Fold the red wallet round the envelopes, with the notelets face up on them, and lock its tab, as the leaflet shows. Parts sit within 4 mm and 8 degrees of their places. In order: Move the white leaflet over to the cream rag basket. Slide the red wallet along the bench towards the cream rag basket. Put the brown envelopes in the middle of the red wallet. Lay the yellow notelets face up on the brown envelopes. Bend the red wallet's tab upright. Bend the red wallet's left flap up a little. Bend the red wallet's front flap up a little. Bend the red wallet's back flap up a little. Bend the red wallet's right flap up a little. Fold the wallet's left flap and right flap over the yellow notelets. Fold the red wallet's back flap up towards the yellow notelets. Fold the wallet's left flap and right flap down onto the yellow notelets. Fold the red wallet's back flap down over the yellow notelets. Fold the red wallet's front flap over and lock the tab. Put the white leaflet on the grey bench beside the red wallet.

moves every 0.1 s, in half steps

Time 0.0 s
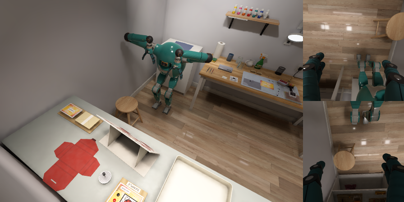C543 R503699628500600501587501451126t500425646i512574647m488574647e443653670 L571698559501600500413500549126t500575645i512426647m488426647e643652571

hold
E510500
E535500
E568500
E598500
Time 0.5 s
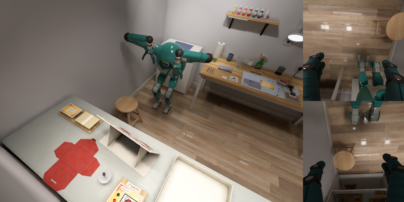C543 R503699628500600501587501451126t500425646i512574647m488574647e443653670 L571698559501600500413500549126t500575645i512426647m488426647e643652571

E613500
E609500
E585500
E551500
hold
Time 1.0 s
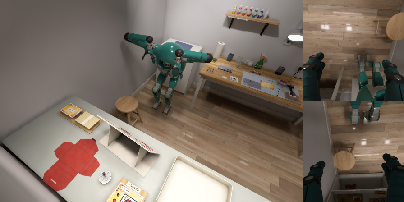C543 R503699628500600501587501451126t500425646i512574647m488574647e443653670 L571698559501600500413500549126t500575645i512426647m488426647e643652571

hold
hold
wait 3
R500498500 L500498500
R500486500e495512486 L500486500e497512488
R500468502e494514473 L500468502e494514479
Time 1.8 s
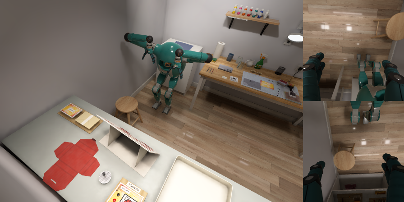C543 R504697629500600501587501451126t500425646i512574647m488574647e443653669 L571696560501600500413500549126t500575645i512426647m488426647e643653570

R500454500e496502474 L500454500e492504481
R500446500498500502500e502492476 L500444500498500502500e489496485
R502446502e504486480 L502444502e487492487
R500452500500500500500e505482486 L502450502500500500500e487488491
R500460500e505484490 L500460500e487488493
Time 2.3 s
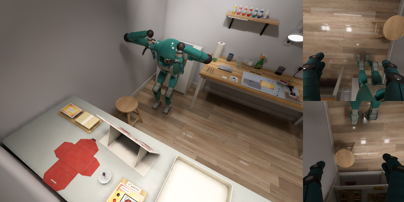C543 R504683629499600499587500452126t500425646i512574647m488574647e443651663 L572682560500600499413500549126t500575645i512426647m488426647e640652567

R500474500e503494490 L498476498502500498500e487498491
R498490498502500498500e501502492 L498492498e489506491
Re501506494 L498502498e496506496
R498504500502500500500 Le498506498
hold
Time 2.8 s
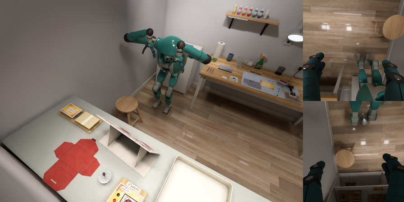C543 R503681628500600501588500452126t500425646i512574647m488574647e444652662 L571680559501600500413501549126t500575645i512426647m488426647e638652565

R502496500 L500494500500500500500
hold
L500500500 B502502500
B507506500
B513511500
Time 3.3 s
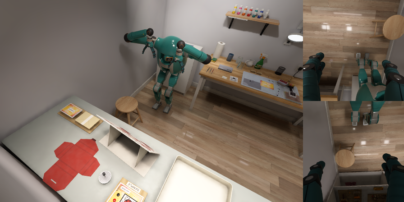C543 R504680628500600501588500452126t500425646i512574647m488574647e444651660 L572679558501600500413501549126t500575645i512426647m488426647e638652564

B519515500
B524520499
B529524499
B534528499
B537531500
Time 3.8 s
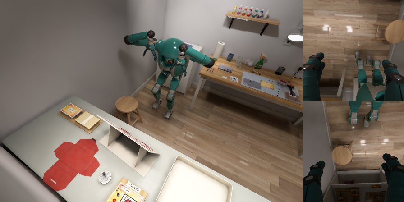C543 R507680610500600501587500451126t500425646i512574647m488574647e447651643 L574679541501600500413501549126t500575645i512426647m488426647e641652546

B540533499
B543535499
B545537499
B546538499
B546538499
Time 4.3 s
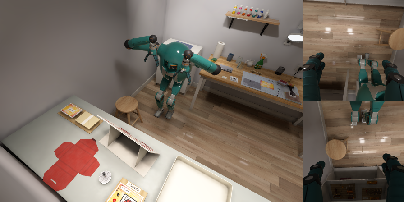C543 R512680580500600501587501451126t500425646i512574647m488574647e452651614 L579679511501600500413501549126t500575645i512426647m488426647e646652516

B545537499
B543536500
B542534500
B539532499
B535529499
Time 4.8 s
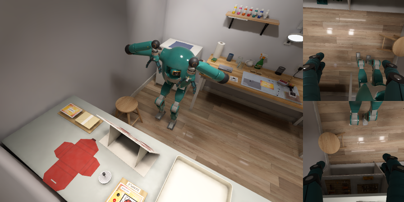C543 R517680551500600501587501451126t500425646i512574647m488574647e457651585 L584680481501600500413500550126t500575645i512426647m488426647e651652487

B531526499
B527522500
B521518500
B516513500
B510508499
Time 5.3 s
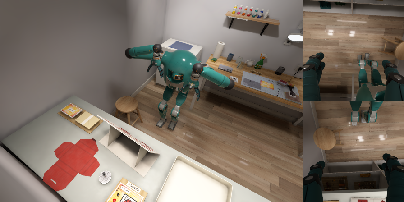C543 R520681534500600501587501451126t500425646i512574647m488574647e460651568 L587680464501600501413500550126t500575645i512426647m488426647e654652470

hold
hold
hold
hold
hold
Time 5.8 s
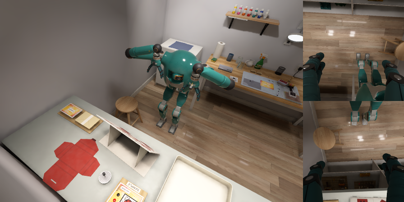C543 R520680533500600501587501451126t500425646i512574647m488574647e460651567 L587679464501600500413501550126t500575645i512426647m488426647e654652468

hold
R500500500
R498502498498504500500
R497504492496510500500
R495506486492516499500
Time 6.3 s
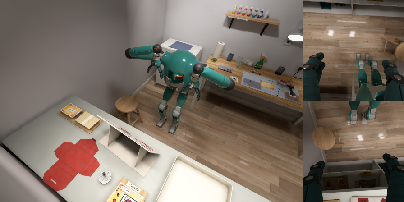C543 R519681532500600499585500448126t500425646i512574647m488574647e460651567 L587679463501600500413501550126t500575645i512426647m488426647e654652468

R493508481490520497500
R492510477488524497500
R488512473484530497500
R484512467482534495500
R481514464480538494500
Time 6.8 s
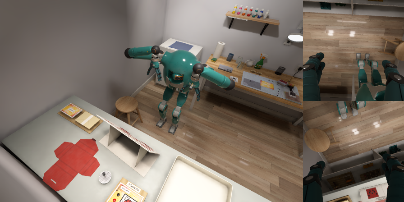C543 R517684525501599487570490429126t500425646i512574647m488574647e458653571 L587679463501600500413500550126t500575645i512426647m488426647e654652468

R477512460476542494500
R473512456475546492500
R467510453473548490500e487504533
R462508451469550490500e487500539
R458504451465550489500
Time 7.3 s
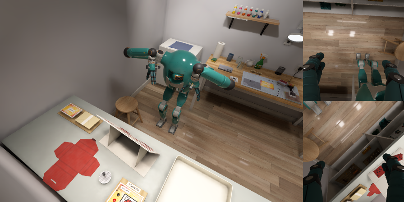C543 R509687513498593464533466412126t500425646i512574647m488574647e455654579 L587679463501600500413500550126t500575645i512426647m488426647e654652468

R453502452463550487500
R449498452461550483500e489506543
R447492456457548481500e488500547
R447486458453546480500e488502549
R447482462451542480500e490504549
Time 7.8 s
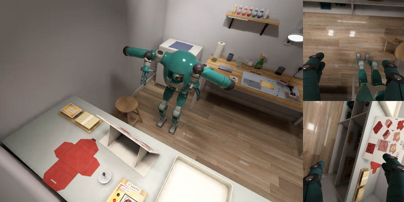C543 R495685499488575435487434426126t500425646i512574647m488574647e452656590 L587680463501600500413500550126t500575645i512426647m488426647e654652468

R448472466450536478500e494502550
R454466470448528478500e494500556
R464456473446514478500e497494562
R481446481447500482500e501486562
R503442488453486490500e504486554
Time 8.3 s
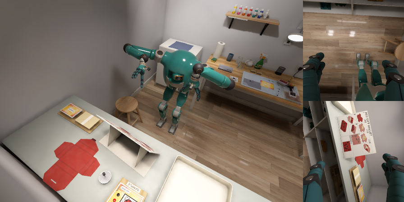C543 R485674491485541410460414468126t500425646i512574647m488574647e451655605 L587679463501600500413500550126t500575645i512426647m488426647e654652468

R523442492460472501500e506484547
R536442497467464510500e507482541
R546442505471458518500e509482535
R553442514474454526500e510482533
R558446522476452530500e510482529
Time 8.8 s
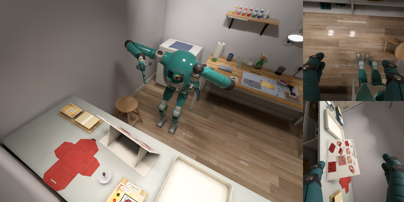C543 R496658491515512402477404485126t500425646i512574647m488574647e453651615 L587679463501600500413500550126t500575645i512426647m488426647e654652468

R560450531475450534500e510484527
R559454539473450536500e508488527
R557460548471452538500e508490527
R554466558471452540500
R549476564473452540500
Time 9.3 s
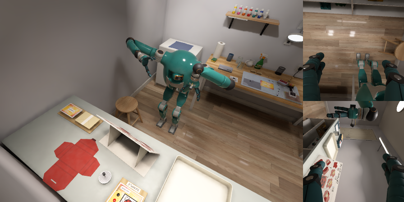C543 R511647502551501414510401504126t500425646i512574647m488574647e455647623 L587679463501600500413500550126t500575645i512426647m488426647e654652468

R541488567473452540500
R531498569471452544500
R519510564468454548500
R506526557470456552500
R487548543471456560500e499496486
